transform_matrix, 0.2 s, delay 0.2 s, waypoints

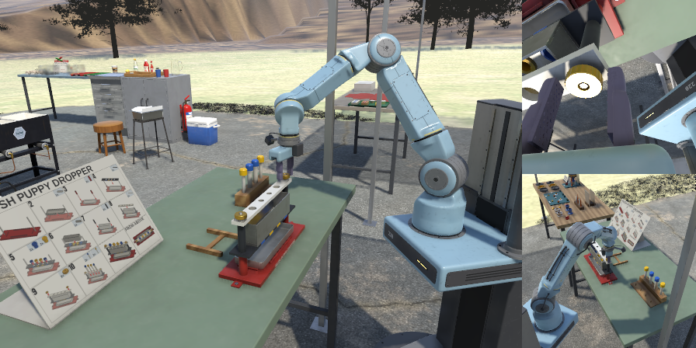R 502 -132 188, 0 0 -100, -75 -66 0, 43. Camera 799 1012 596, -17 -93 -33, -98 19 -2
matrix: 0.658 -0.753 -0.002 0.502 -0.753 -0.658 -0.001 -0.132 0.000 0.002 -1.000 0.188; gripper: 0.043

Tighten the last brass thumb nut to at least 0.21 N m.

matrix: 0.918 -0.396 -0.001 0.509 -0.396 -0.918 -0.002 -0.137 0.000 0.002 -1.000 0.187
